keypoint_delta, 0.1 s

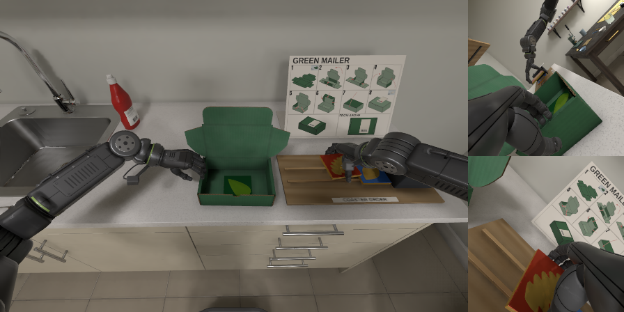R 313 467 382, 0 100 6, -9 -6 99, 81, tips -4 -14 99, 19 87 103, 3 88 102, -12 88 100, -24 98 78. L -115 471 344, 38 92 6, -92 38 0, 28, tips 12 -19 105, 18 -60 105, 3 -60 105, -10 -60 102, -23 -62 92. Base. Head 0 48. Camera 1448, 0 74 67, 100 0 0

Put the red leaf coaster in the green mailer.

R498498500499499507499501492t501516505i500493502m500495500r500494501l500501499 L501504501502499498494503499i500502500m500502501r500500500l500499500 B500500500
